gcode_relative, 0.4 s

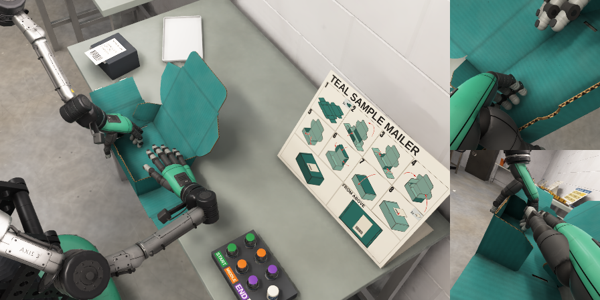R 460 -130 842, -18 48 -86, 8 88 47, 29, tips 56 104 74, 27 144 97, 4 153 102, -17 145 97, -40 124 83. L 417 47 841, -10 -2 -99, -99 -1 10, 76, tips 15 0 125, 22 -95 125, 3 -88 124, -13 -86 121, -27 -88 109. Base. Camera 245 -849 1947, 30 53 -79, 86 -51 -1

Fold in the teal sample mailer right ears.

T1 G91 G1 X-26.6 Y6.0 Z-10.8 A0.0 B0.0 C0.0 S29.6
T1 M100 (little) 0.5 -0.7 0.9
T2 G91 G1 X0.0 Y0.0 Z0.0 A0.0 B0.0 C0.0 S74.8
